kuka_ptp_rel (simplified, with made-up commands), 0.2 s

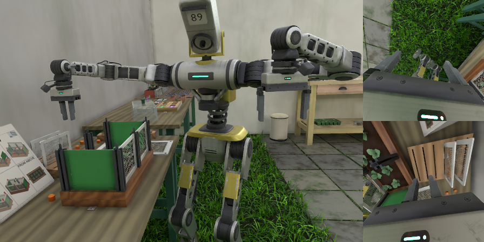R joints 115 77 -108 87 -85 97 -6, 414 -480 246, 0 0 -100, 27 -96 0, 26. L joints 112 80 -92 115 -78 106 -113, 350 361 292, 0 0 -100, 50 -87 0, 110. Torso joints 395. Base. Camera 1095 456 457, -85 -48 -23, -48 87 -5

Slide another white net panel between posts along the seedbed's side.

R: PTP_REL {A1 -1.62, A2 -3.40, A3 -0.42, A4 -12.96, A5 -0.05, A6 -0.92, A7 -8.94}
L: PTP_REL {A1 0.07, A2 -0.03, A3 0.04, A4 -0.10, A5 0.06, A6 0.11, A7 -0.05}
SET_torso({t1 -0.8})
